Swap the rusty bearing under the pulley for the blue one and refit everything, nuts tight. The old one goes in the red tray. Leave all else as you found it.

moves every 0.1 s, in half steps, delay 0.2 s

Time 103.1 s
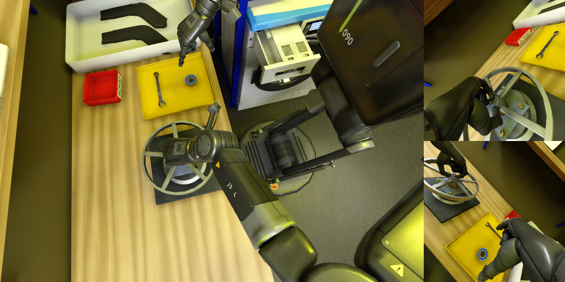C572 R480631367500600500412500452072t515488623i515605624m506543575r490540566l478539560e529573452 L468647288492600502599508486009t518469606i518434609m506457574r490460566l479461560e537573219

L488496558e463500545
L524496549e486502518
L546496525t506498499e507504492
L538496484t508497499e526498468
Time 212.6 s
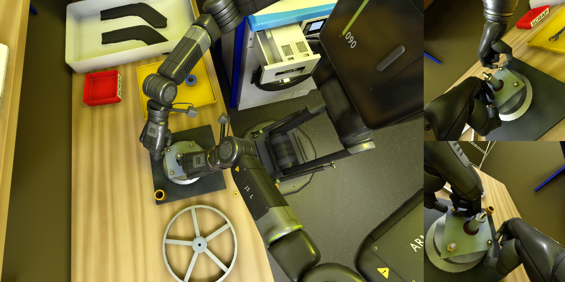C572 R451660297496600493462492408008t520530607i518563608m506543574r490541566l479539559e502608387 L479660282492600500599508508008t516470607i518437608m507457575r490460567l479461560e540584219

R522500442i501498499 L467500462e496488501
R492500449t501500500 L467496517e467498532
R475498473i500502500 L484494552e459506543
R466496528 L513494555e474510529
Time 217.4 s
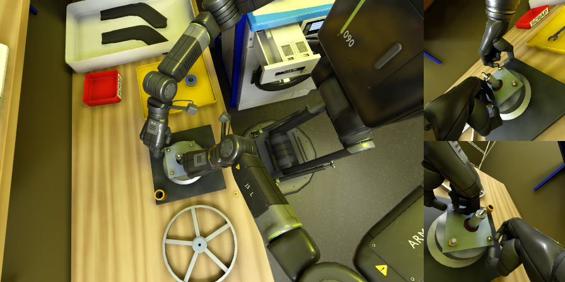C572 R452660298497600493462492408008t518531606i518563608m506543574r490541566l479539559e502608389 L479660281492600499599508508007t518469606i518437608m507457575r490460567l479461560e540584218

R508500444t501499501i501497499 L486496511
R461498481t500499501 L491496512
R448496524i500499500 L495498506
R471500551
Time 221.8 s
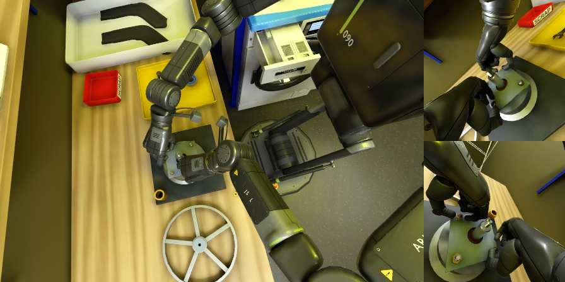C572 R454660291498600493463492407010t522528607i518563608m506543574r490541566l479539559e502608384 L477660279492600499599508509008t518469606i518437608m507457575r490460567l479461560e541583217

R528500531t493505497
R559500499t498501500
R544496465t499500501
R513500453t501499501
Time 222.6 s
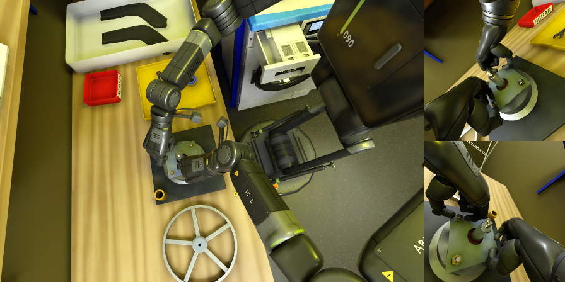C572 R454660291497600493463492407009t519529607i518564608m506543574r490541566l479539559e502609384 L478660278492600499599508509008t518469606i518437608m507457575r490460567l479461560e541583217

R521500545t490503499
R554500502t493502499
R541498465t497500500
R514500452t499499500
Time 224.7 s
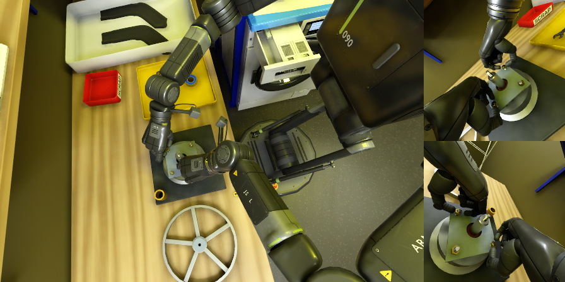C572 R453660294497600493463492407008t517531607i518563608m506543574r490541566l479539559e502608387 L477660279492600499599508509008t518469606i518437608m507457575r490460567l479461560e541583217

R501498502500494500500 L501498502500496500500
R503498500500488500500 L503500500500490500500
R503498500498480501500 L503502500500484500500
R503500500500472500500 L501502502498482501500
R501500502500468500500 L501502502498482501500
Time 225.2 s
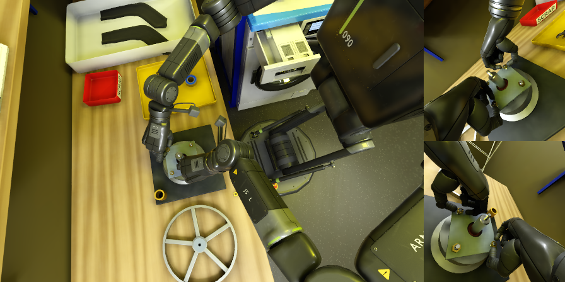C572 R453660294497600493468492406008t517531607i518563608m506543574r490541566l479539559e502608387 L477660279492600499599508513008t518469606i518437608m507457575r490460567l479461560e541583217

R502500499500466500500 L502502503500486500500
R502500499500468500500
R502500499500468500500
R503500500500474500500
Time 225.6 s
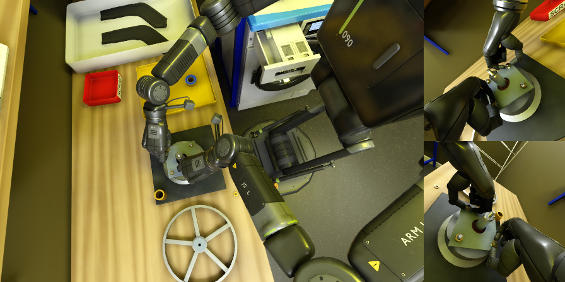C572 R453661294499600492489492401008t517531607i518563608m506543574r490541566l479539559e501607384 L477661279492600498597508524008t518469606i518437608m507457575r490460567l479461560e540586219

R503498500498482501500
hold
R501498502500498500500
hold
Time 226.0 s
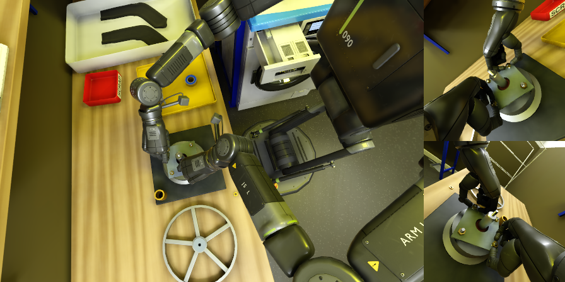C572 R453661294500600492504492400008t517531607i518563608m506543574r490541566l479539559e501606379 L477661279492600498597508524008t518469606i518437608m507457575r490460567l479461560e540586220

hold
hold
Rt500505500i500495500 Lt500495500i501505500
hold
Ri500495500 Li500505500
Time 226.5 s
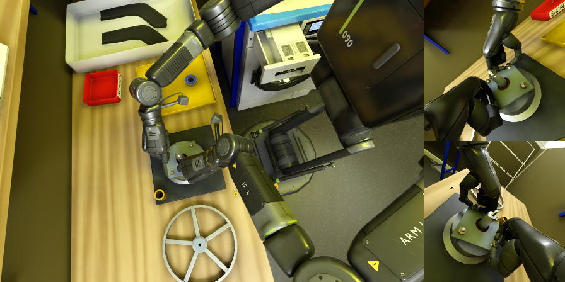C572 R453661294500600492505492400008t517531607i518563608m506543574r490541566l479539559e501606378 L477661279492600498597508524007t518469606i518437608m507457575r490460567l479461560e540586220

Rt500498499i500499499 Lt500502500i500505500
Rt501501498i501496498m500500499r500500499l500500499 L500498500t500500499i500502499m500500499r500500499
Rt501506496i501493496m500500497r500500497l501500497 Lt500495497i501505496m500500497r500500497l500500498
Rt502509495i502491495 Lt501490495i502507495
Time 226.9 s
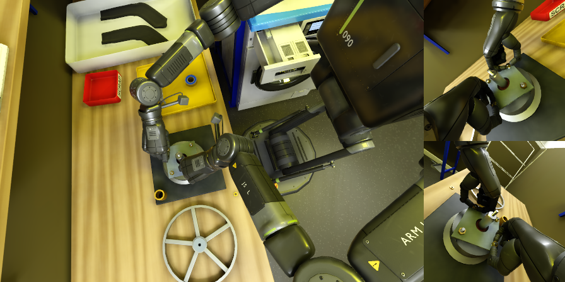C572 R453661294500600492505492400003t517533606i518559608m506543574r490541566l479539559e500606378 L477661279492600498597508524003t518468607i518442608m507457575r490460567l479461560e540586220

Rt501508496m500500497r500500497l501501497 Lm500500497r500500497l500500497
Rt501509497i502491496m500500497r500500497 Lt501490496i501508496m500500497r500500497
Rm500500497l500500498 Lm500500497r500500497l501500498
Rt501508497m500500497r500500497l500500498 Lm500500497r500500497l501499498
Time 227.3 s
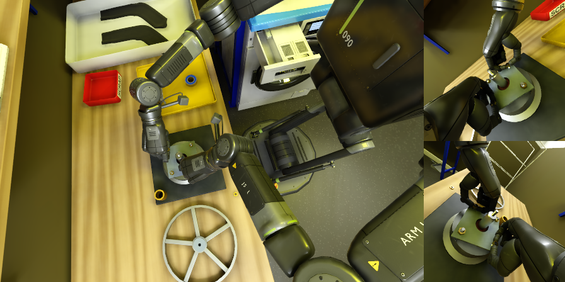C572 R453661294500600492505492400000t518535605i519558607m506543571r490541563l479539556e500606378 L477661279492600498597508524001t518466605i519443607m507457572r490460564l479461557e540586220

Rt501508496m500500497l500500498 Lm500500497r500500497l501499498
Rm500500497r500501497l500501498 Lm500500497l500500498
Lm500500497r500499497l500500498
R501494502m500500497l500501498 L500494500
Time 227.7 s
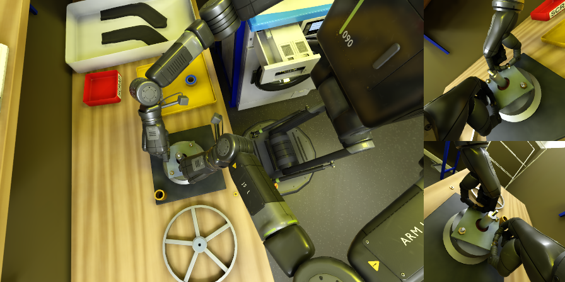C572 R453661294500600492505492400000t517535606i520558608m506543567r491540559l479540553e500606378 L477661279492600498597508524001t518466606i519443607m507456567r490460560l479460554e540586220

R501492502m500501498r499501499 L500492500m500499498l500499498
R501492502 L501492502
R501494502 L501494502m500499498r499499499
Rt502508496m500501499r500501499l500501500 L501494502
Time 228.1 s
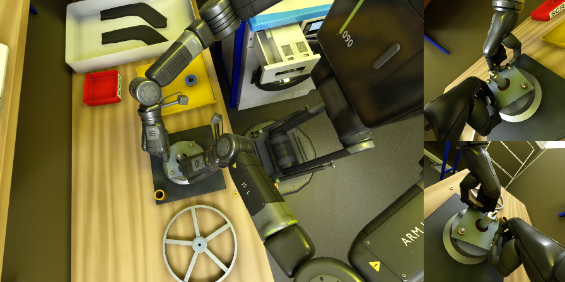C572 R453660294500600492505492400000t517535605i520558608m507544564r490542557l479541551e500606378 L477660279492600498597508524001t518466606i519443607m507456564r490459557l479460552e540586220

R501494502
R503492500e496490501 L501492502r500498499l500499499
R503488500 L501488502
R501486502 L500486500
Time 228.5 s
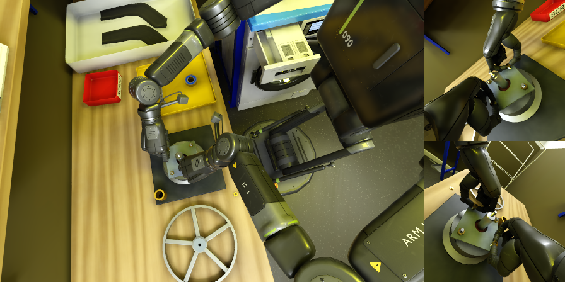C572 R453660294500600492505492400001t518535606i520558608m506545563r490543556l478542551e500606379 L477660279492600498597508524002t518466606i519443607m507455562r490458556l479459551e540585219

R502488503 L503488500
L503492500
R503494500 L503494500
hold
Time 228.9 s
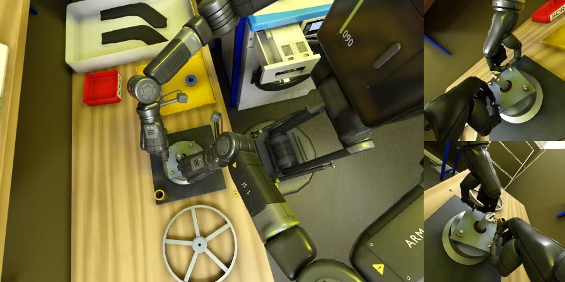C572 R453658294500600492505492400001t518535606i520558608m506545563r490543556l478542551e499604379 L477658279492600498597508524001t517466606i519443607m507455562r490457556l478458550e540584219

hold
hold
R500482503500502500500 L506484501e498486497
R498470504500504500500 L512472496500502500500
R498468507500510500500 L523470488500504500500
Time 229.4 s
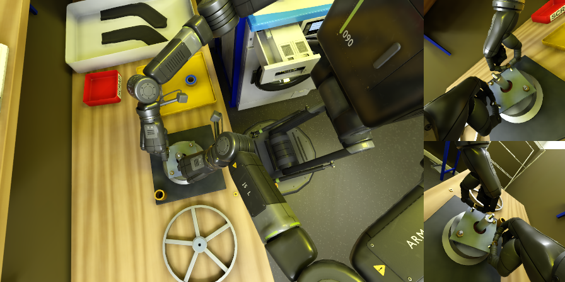C572 R453657294501600492505492400001t518535606i520558608m506545563r490543556l478542551e499604379 L477657278492600498597508524001t517466606i519443607m507455562r490457556l478458550e540584219

R498478507500516500500 L536478481500508500500
R492488509500520500500 L545488474500512500500
R490494510500524500500 L550494470500514500500
R487498512500530500500 L552502469500512500500
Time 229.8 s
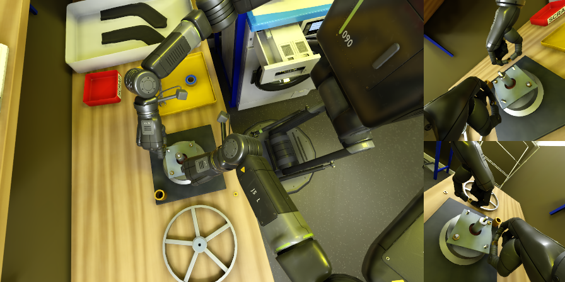C572 R452652295500600492497492400001t518535606i520558608m506545563r490543556l478542551e498603383 L482652276492600498598508520001t517466606i519443607m507455562r490457556l478458550e543580215

R485500516500536500500 L550508470500512500500e547494465
R483498517498538501500 L544524475500510500500e538500474
R483498517498538501500 L531538482500508500500
R482498516500538500500 L518556491
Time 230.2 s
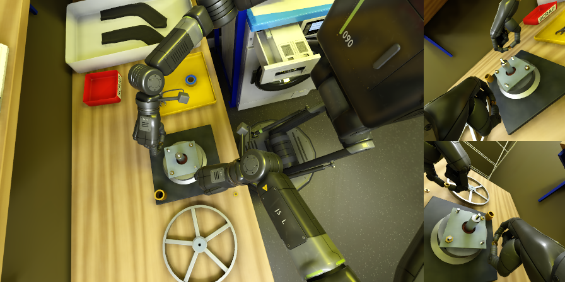C572 R449652297498600492476492403001t518535606i520558608m506545563r490543556l478542551e499603387 L492654269491600499599509511001t517466606i519443607m507455562r490457556l478458550e552579207

R482498516500540500500 L508566497
R482498516500540500500 L503568500
R483498517500540500500 L501564502e492534516
R483498517500540500500 L501546502
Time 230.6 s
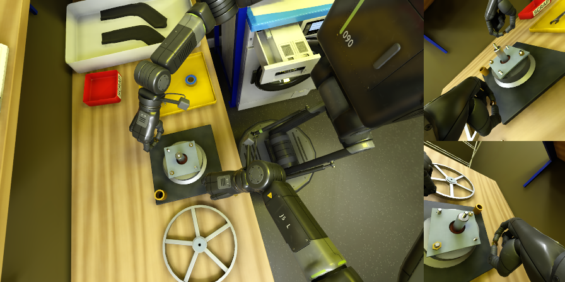C572 R446652300496600493454492412001t518535606i520558608m506545563r490543556l478542551e499603391 L495663267492600499599508509001t517466606i519443607m507455562r490457556l478458550e556584205

R484496515500540500500e502502499 L502530503
R484498515500538500500e499502496 L501516502
R484496515501538502500
R485500514500534500500
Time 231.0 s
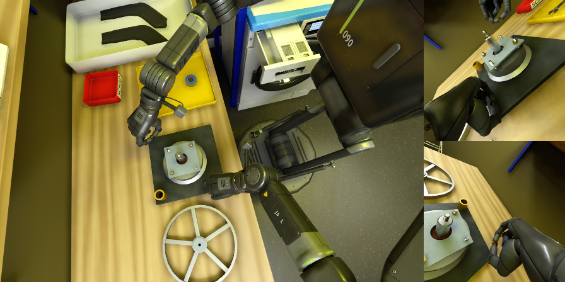C572 R442652303495600494431492428001t518535606i520558608m506545563r490543556l478542551e500605392 L495674267492600499599508509001t517466606i519443607m507455562r490457556l478458550e555589208

R488502511500528500500
R490520510500522500500
R494538509500518500500
R498558507
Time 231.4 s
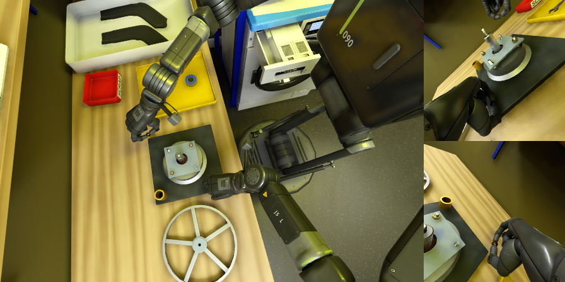C572 R438653306493600496416492447001t518535606i520558608m506545563r490543556l478542551e501606390 L495675267492600499599508509001t517465606i519443607m507455562r490457556l478458550e555590208

R500568503500504500500
R503572500
R501566502
R501548502
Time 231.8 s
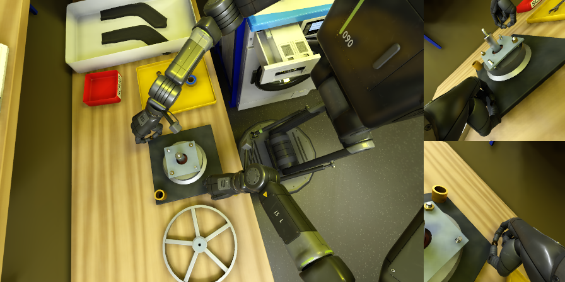C572 R437663307493600496412492453001t518535606i520558608m506545563r490543556l478542551e503610388 L495675267492600499599508509001t517465606i519443607m507455562r490457556l478458550e555590208

R501532502t502508497i501490494
R501516502
hold
hold
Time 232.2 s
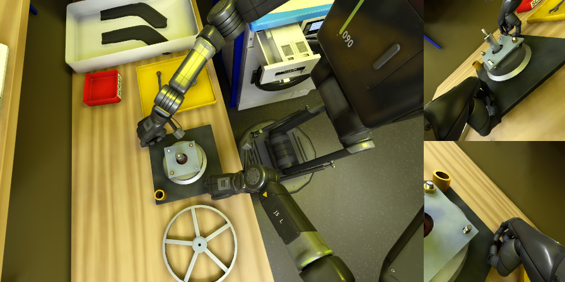C572 R437675307493600496412492453001t518535606i519557607m506545563r490543556l478542551e506614385 L495675267492600499599508509001t517465606i519443607m507455562r490457556l478458550e555590208

hold
Ri501492496
R501498502
hold
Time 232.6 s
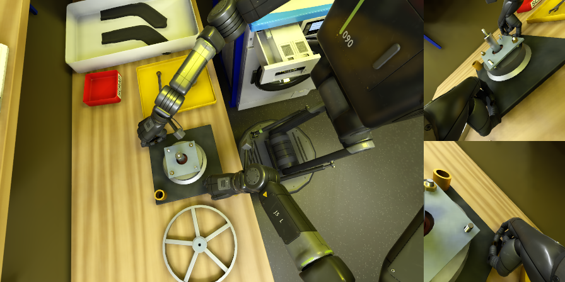C572 R437675307493600496412492453002t519535606i519557607m506545563r490543556l478542551e506615385 L495675267492600499599508509001t517465606i519443607m507455562r490457556l478458550e555590208

hold
R501496502t501505498i501496498 Lt501495498i501504499
Rt500499500i500499500 Lt500500501i500501500
Ri500501500 Lt500501500i500499500
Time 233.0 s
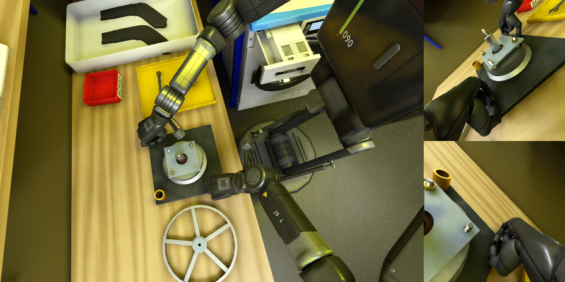C572 R437675307493600496412492453002t519535606i518557607m506545563r490543556l478542551e506615385 L495675267492600499599508509001t517465606i519443607m507455562r490457556l478458550e555590208

Rt500499500i500501500 Lt500502500i500499499
R501498502t500498499i500502499 Lt500503500i500499499
Rt500497500i500502499 Lt500503500i500498499
Rt500496500i500504500 Lt500504500i500497499
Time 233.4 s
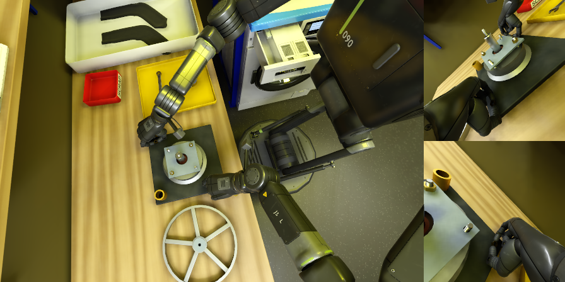C572 R437675307493600496412492453005t519533607i518559608m506545563r490543556l478542551e506614385 L495675267492600499599508509004t517467606i518441608m507455562r490457556l478458550e555590208

Rt499498500i499504500m500499503r500499502l500499502 Lt500504500
Rm500498507r500497504l500499503 Li500499500
Ri500501500m500498507r500498506l501498505 Lt500502500
Rm500500506r500499504l500499503 Le509510498
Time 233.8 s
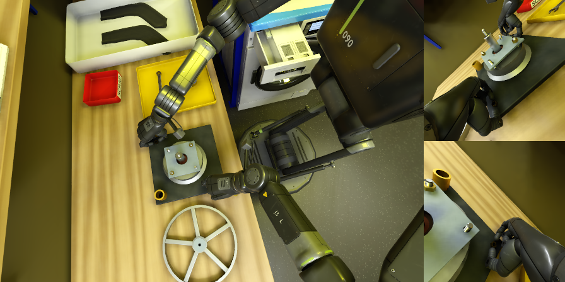C572 R437675307493600496412492453010t519529606i518563607m506544564r490542557l478541552e506615385 L495675267492600499599508509010t517471605i518438606m507455562r490457556l478458550e555590208

Rm500500505l500500503 Lt500501501e525530497
Rr500500502l500500502 Lt500500501e539544496
Rm500500502r500500502 L503500500e543550498
Rr500500502l500500501 Le543550501
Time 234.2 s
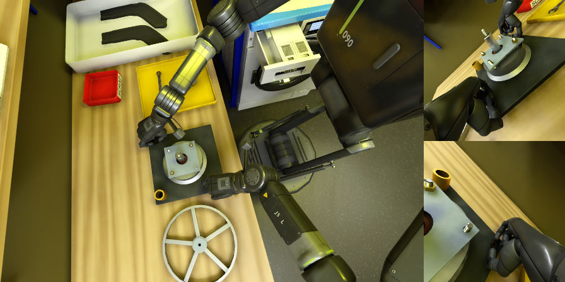C572 R437675307493600496412492453010t518529606i518564607m506543573r490540562l478540557e506614385 L495675267492600499599508509011t517472606i518438607m507455562r490457556l478458550e557592208

Rr500500502l500500501 L501500502e544552505
Rr500500502 Le543550508
Lt500500501e543550511
Rl501499501 Le541550515
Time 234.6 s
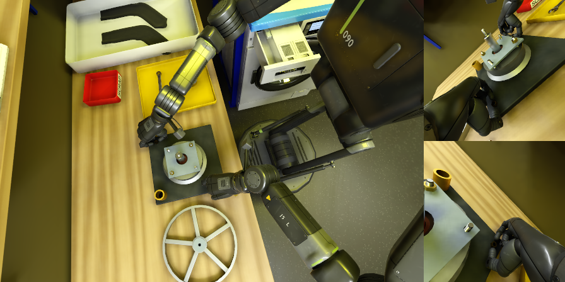C572 R437675307493600496412492453010t518529606i518564607m506543574r490540565l478540558e506614385 L495675267492600499599508509010t517472606i518438607m507455562r490457556l478458550e565602208

Lt500499500e540550517
Le541550522
Le541550525
Le541550529
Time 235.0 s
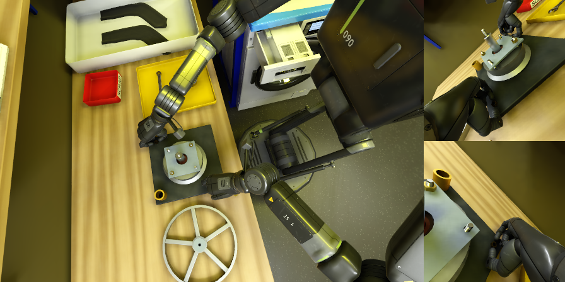C572 R437675307493600496412492453010t518529606i518564607m506543574r490540566l479539559e506614384 L495675267492600499599508509009t517471606i518438607m507455562r490457556l478458550e573612210

R501494502 L501494502e536542528
R501482502 L501480502e519522516
R501466502 L500460503i500499500m500500502r500501501l500501501e502500499
R501446502e486478515 L500438503i499498501m500501506r500501502l501503503
